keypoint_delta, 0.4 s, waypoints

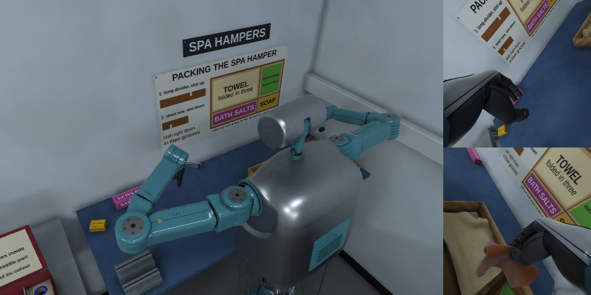R 430 991 1393, 1 100 0, -86 0 52, 5, tips 11 37 123, 21 57 125, 4 58 126. L -149 867 940, 0 100 0, 27 0 -96, 30, tips 15 -24 124, 21 -69 125, 4 -69 125. Base. Camera 1200, 1 60 80, 100 -2 0

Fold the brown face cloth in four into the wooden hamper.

R622502505493500498510500502t505514495i500491497m500493497 L500500500501500496498500505t500501500m500501500 B500500500
